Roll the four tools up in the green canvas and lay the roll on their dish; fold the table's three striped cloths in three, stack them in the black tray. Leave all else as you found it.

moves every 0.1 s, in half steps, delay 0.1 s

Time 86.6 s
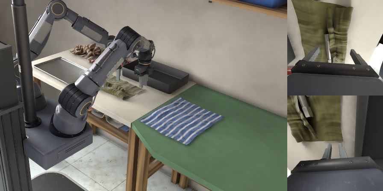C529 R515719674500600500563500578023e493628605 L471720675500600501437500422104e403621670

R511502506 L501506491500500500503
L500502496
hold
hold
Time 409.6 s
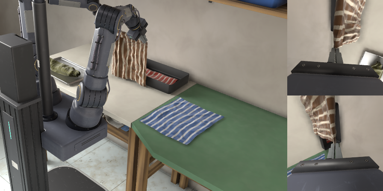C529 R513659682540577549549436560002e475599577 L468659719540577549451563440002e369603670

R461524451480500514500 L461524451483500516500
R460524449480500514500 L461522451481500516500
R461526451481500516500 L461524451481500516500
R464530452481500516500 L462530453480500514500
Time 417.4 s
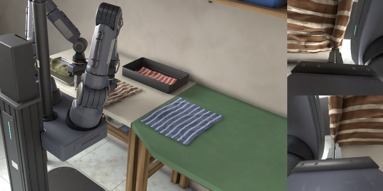C529 R467723625492599489563514577002e474600589 L426723667492599489437486423002e379607680

R505474507 L503478507499500503500
R509470512 L506476509
R513466516498500501500 L509476512498500501500
R517468521 L510480515498500501500
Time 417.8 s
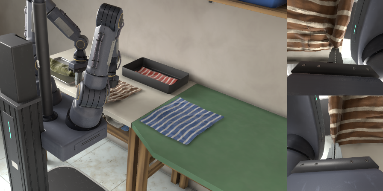C529 R468718627490599489562515577002e475599584 L427719668491599489438485423002e377606678

R521474526496500501500 L512486519497500503500
R525478529497500503500 L514492518495500504500
R526482533495500504500 L514496520495500504500
R525486531e496504534 L514498520497500503500
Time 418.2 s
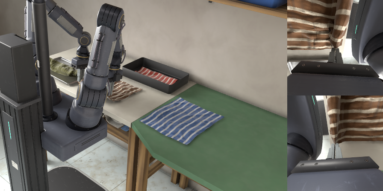C529 R472712633489598487562517576002e476600585 L430716672489598486438482424002e377607679

R526492533496500501500 L514498520497500503500
R526496533496500501500 L514498520497500503500
R526504533497500503500 L514504520497500503500
R524512533497500503500 L514510518
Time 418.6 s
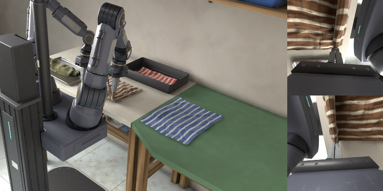C529 R478710640487598484562521576002e476601592 L433716676487598484438479424002e381609683

R523520530 L513514516498500501500
R522526528498500501500 L513516516498500501500
R519528527498500501500 L510516515499500503500
R519530525 L510518513499500503500
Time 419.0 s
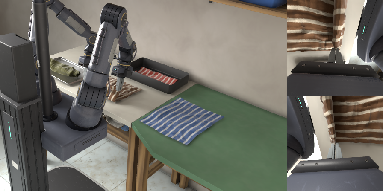C529 R483714647485597482561524575002e478604602 L436719680485597482438477425002e385611687

R516530519 L509518512
R513528516 L508516510
R509524512 L504512505
R505522507 L501510504
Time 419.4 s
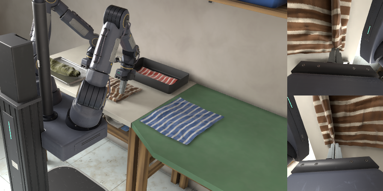C529 R487721652484597481562524575002e480608611 L438723683484597481439475425002e389614691

R504516505 L501506502e501510513
R503510503 L500504500e500508511
Le501504504
L499500498
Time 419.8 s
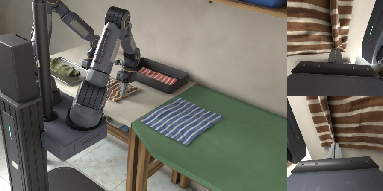C529 R488725653485597481562524575002e481610614 L439725684484597481439476425002e389616693

hold
R499500498
hold
hold
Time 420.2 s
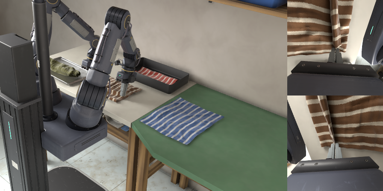C529 R488725653485597481562524575002e481610614 L439725684484597481439476425002e389616693

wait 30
R501502502504500499500 L501502502503500497500
R502506506505500496500 L503506503506500493500
R502506506506498493500 L503506503506500493500
R503502503506498493520 L501502502507500495520
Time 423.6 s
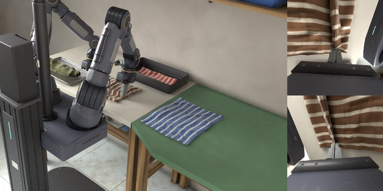C529 R488726654486598484562521576002e481610614 L439726684487598484438479424002e389615692

R503500501507500495500 L500500500507500495500
R500500500506500498500 L499500498505500496500
R499500498504500499500 L499500498503500497500
R499498498505500496500 L500498500503500497500
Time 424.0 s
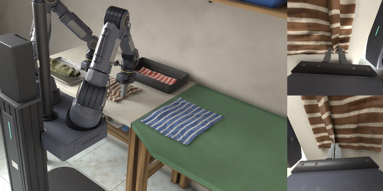C529 R489726655489599488562516577008e480609613 L439726685490599487437484424022e388614691

R500498500507500495500 L502498499505500496500
R503500501507500495500 L503500501507500495500
R507500506506500493500 L507502506509500494500
R507500508506500493500 L509502512509500494500
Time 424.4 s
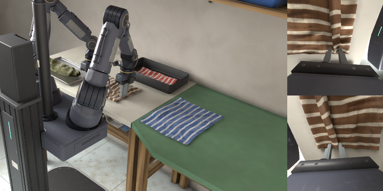C529 R489726655493599492563511577022e479608612 L440726685494599491437489423022e387613690

R506502510505500496500 L512500514
R509502512 L513500516
R512500513e498506512 L513500516
R511500511 L513500516
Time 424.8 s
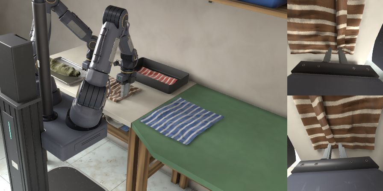C529 R491727658495600494563507577022e479608613 L443727689495600494437493423022e388614690

R508500510 L515500516
R509498512 L516500517
R510498513 L514498518
R512498513 L513498516
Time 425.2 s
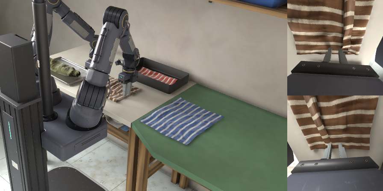C529 R493727661495600494563508577022e479609615 L446727693495600494437493423022e390616692

R512498513 L513498516
R512498513 L516498517
R512496513 L513494516
R512490513 L515490516
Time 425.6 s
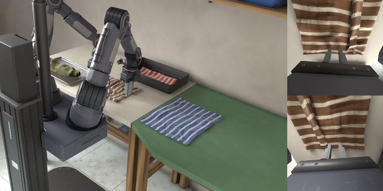C529 R496727664495600494563508578022e480611617 L449727697495600494437492423022e392617694

R512484514 L516484517
R513480516 L516480519
R514478518 L517476521
R512478514 L516476519
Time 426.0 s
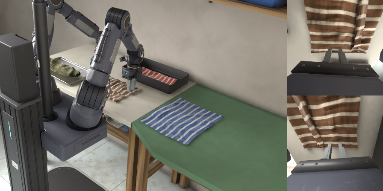C529 R499723667495600494563508577022e481611617 L452723701495600494437493423022e393618694

R508484510 L511484511
hold
hold
hold
R492496490502500499497 L491496488502500499500
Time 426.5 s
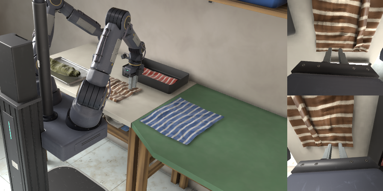C529 R500721669495600494563507578022e481611617 L454721703496600494437493423022e393618695

R484492483504500499495 L484492476503500497495
R478490472505500496500 L474490463505500496500
R471490466505500496500 L469490454507500495492
R467492460507500495496 L463494446507500495500
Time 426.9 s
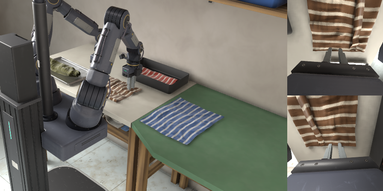C529 R497720666497600496563505578017e479609613 L451720699497600496437495423020e390615692

R463496457509502494500 L459496441507500495500
R462502455507502495500 L460502443505500496500
R464506458503500497500e477484475 L462506448505500496500
R471508466501500497500 L470510458
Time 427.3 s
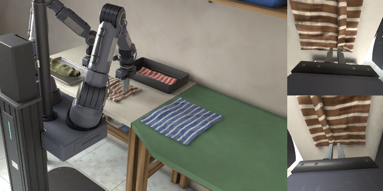C529 R490719657500600501564499577013e476604604 L443719687501600501437501423014e383609684

R476510473501500497500 L476510467502500499500
R483510479 L483508474
R489506483502500499500 L488506481
R494502490
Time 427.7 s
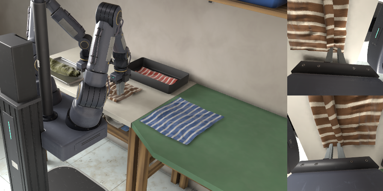C529 R485722652502600502563497577013e472602602 L438721680502600503437503423014e381607681

L497500497
hold
hold
R500506500 L498506494502500499500
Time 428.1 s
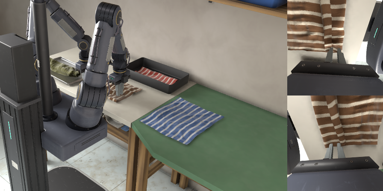C529 R484722651502600503563496577013e472602601 L437722679502600503437503423014e381607681

R500514500498498501500 L496514491
R500518500 L497518493
R500518500500500500500 L500518496499500498500
R499514498 L501516497
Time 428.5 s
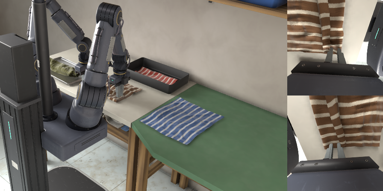C529 R484725651502600502563497578013e473603604 L437725678502600503437504423014e383608681

R497510499 L499512498
hold
R499502498
hold
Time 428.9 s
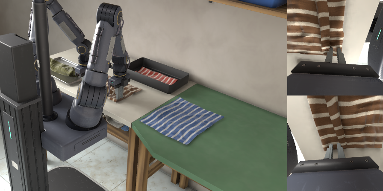C529 R484727651502600502563497578013e473604606 L437727678503600503437504423014e385608683

hold
L500500500
R499500498 L500502500501498502500
R499502498 L500502500
R499504498 L500502500
L500502500
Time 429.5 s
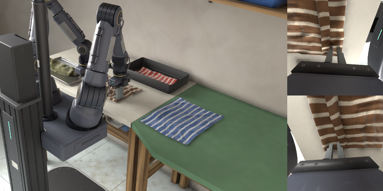C529 R484727651502600502563497578013e473604606 L437728678502600503437504422014e386609683

R499502498 L500502500
R499502498502500499508 L500502500500500500507
R500502500 L501502502
R503502503500500500515 L503502503500500500514
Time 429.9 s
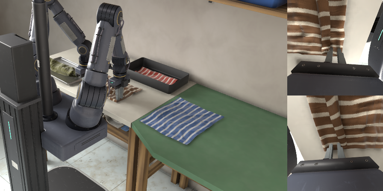C529 R484728651502600503563496578013e473604607 L437728678502600503437504422014e387609683

R505502507 L504502505
R507502506500500500515 L504502505500500500507
R506502504 L505502507500500500500
R506502504500500500507 L504502505500500500507
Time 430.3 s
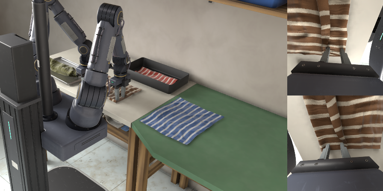C529 R485728652502600503563496578035e473605608 L438728680502600503437503422035e387609684

R505502507 L504500505
R504500505500500500507 L504500505500500500507
R507500506 L505502507
R506502504500500500507 L505500507500500500507
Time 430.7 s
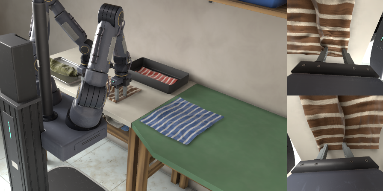C529 R486728653502600502563497578049e474605608 L439728681501600502437503422049e388610685

R505502507 L505500507
R504502505500500500507 L504502505500500500507
R507500506 L506500504
R506502504500500500507 L506500504500500500507
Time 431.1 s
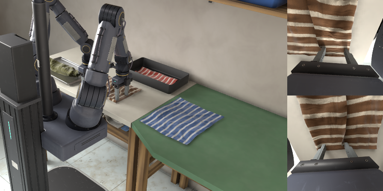C529 R487728655501600502563498578063e475606609 L440728682501600502437502422063e388611686

R507502506 L505502507
R505500507500500500507 L504502505500500500507
R505500507 L505500507
R504502505 L504500505500500500507
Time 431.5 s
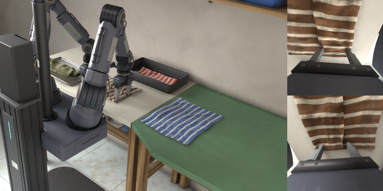C529 R489728656501600501563498578077e476606610 L441728684501600501437502422077e389611687

L505500507
L504500505
L503502503
hold
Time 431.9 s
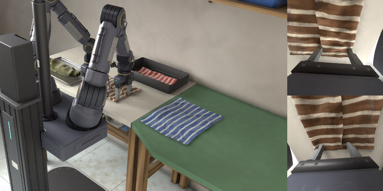C529 R489728657501600501563499578077e476607611 L442728685500600501437501422085e389612687

L502500499501500497497
L502500499501500497490
L500500500502500499490
L500500500502500499490
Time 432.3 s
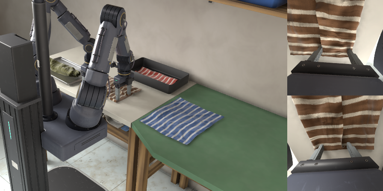C529 R489728657501600501563499578077e476607611 L442728685501600501437501422085e389612687

L500500500502500499509
hold
hold
hold
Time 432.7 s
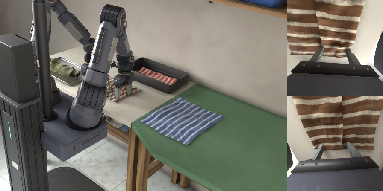C529 R489728657501600501563499578077e476607611 L442728685500600501437501422080e389612687

hold
R502496499503500497500 L499496498501502497490
R503494501505502496494 L499490498501502497490
R503492501507502495495 L502486499499500498490
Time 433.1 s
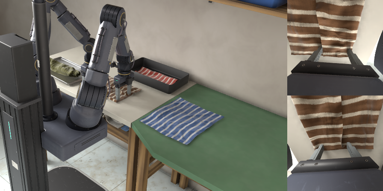C529 R489728657502600502563498578077e476607611 L442728685501600502437502423083e389612687

R503494503505500496485 L505484502499500498490
R508496510 L510484513500500500490
R512498514502500499475 L516484524500500500482
R516498519 L522486532
